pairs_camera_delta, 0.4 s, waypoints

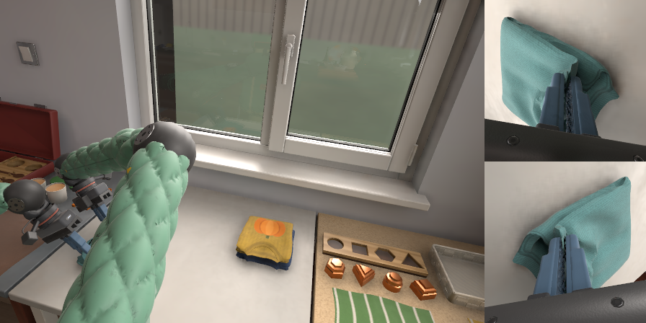R -423 195 938, 47 86 18, 84 -38 -38, 4. L -444 247 831, 52 76 40, -84 38 38, 5. Base. Camera 686, 7 -89 -46

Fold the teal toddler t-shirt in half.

R: position x=+0 y=+0 z=+0 grip=+24 | L: position x=+0 y=+0 z=+0 grip=+19
